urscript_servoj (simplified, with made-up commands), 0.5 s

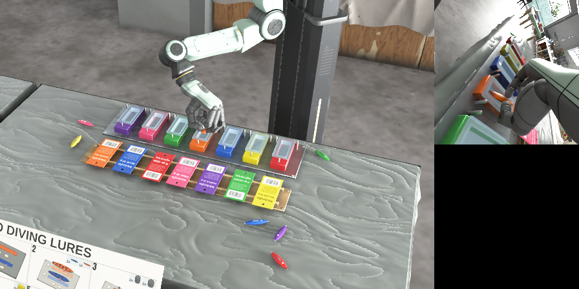R joints -8 -11 103 45 -100 -131, 332 185 34, 24 31 -92, -72 69 5, 3, tips 22 39 128, 24 68 131, 8 54 77, -14 52 68. Torso joints 785. Base. Camera 875 1496 1113, -32 -72 -62, -92 39 2
servoj([-0.1375, -0.1904, 1.7964, 0.7768, -1.7478, -2.2819])
rq_move(249)
set_thumb([0.022, 0.039, 0.128])
set_index([0.024, 0.068, 0.131])
set_middle([0.008, 0.054, 0.077])
set_ring([-0.014, 0.052, 0.068])
set_torso([0.785])
set_base([0.000, 0.000, 0.0000])

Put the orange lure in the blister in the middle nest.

servoj([-0.1340, -0.1910, 1.7847, 0.7807, -1.7371, -2.2899])
rq_move(254)
set_thumb([0.022, 0.043, 0.127])
set_index([0.025, 0.063, 0.129])
set_ring([-0.014, 0.051, 0.068])
set_base([0.000, 0.000, -0.0001])
